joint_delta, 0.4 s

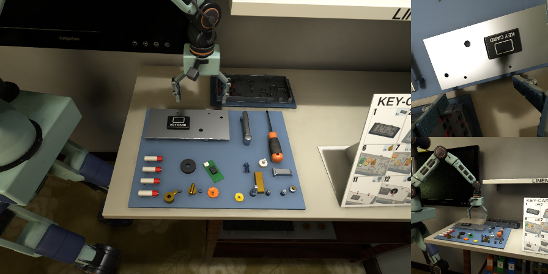R joints -38 36 1 102 -1 42 120, 417 315 60, 0 0 -100, -99 -16 0, 130. Torso joints 308. Base. Camera 506 -229 613, -7 59 -81, 99 16 3

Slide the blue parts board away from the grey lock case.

R478527500465501506520500 B500500500
